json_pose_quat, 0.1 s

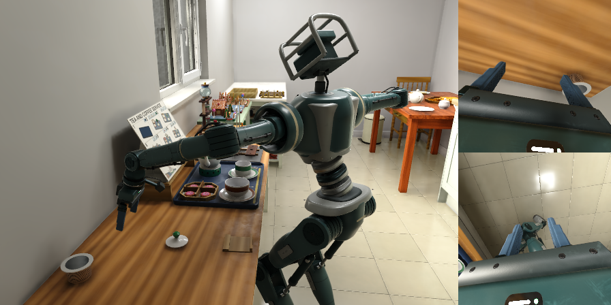R 240 -421 873, 0 0 -100, -71 -71 0, 49. L 273 685 855, 21 18 -96, -67 74 0, 105. Base. Camera -688 1079 1411, 71 -62 -33, -66 -75 -2
{"right": {"position": [0.240, -0.421, 0.873], "rotation": [0.002, 0.923, -0.384, 0.001], "gripper": 0.049}, "left": {"position": [0.273, 0.685, 0.855], "rotation": [0.130, -0.357, 0.924, 0.049], "gripper": 0.105}, "base": [0.000, 0.000, 0.000]}

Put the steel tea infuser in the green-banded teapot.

{"left": {"position": [0.261, 0.739, 0.854], "rotation": [0.139, -0.388, 0.909, 0.060]}}
